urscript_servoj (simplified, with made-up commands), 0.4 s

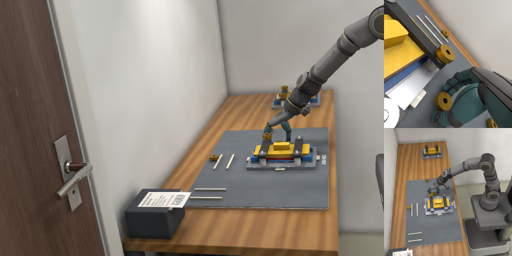R joints 11 12 -15 122 58 21 -76, 470 -130 783, 1 0 -100, 100 0 1, 38, tips 12 14 104, 20 65 105, 5 65 105. Torso joints 389. Base. Camera 285 1287 1338, 30 -90 -31, -95 -27 -14
servoj([0.1946, 0.2089, -0.2606, 2.1273, 1.0128, 0.3693, -1.3204])
rq_move(134)
set_thumb([0.012, 0.014, 0.104])
set_index([0.020, 0.065, 0.105])
set_middle([0.005, 0.065, 0.105])
set_torso([0.389])
set_base([0.000, 0.000, 0.0000])

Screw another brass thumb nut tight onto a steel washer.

rq_move(166)
set_thumb([0.013, 0.019, 0.104])
set_index([0.020, 0.059, 0.105])
set_middle([0.005, 0.059, 0.105])
set_base([0.000, 0.000, -0.0001])
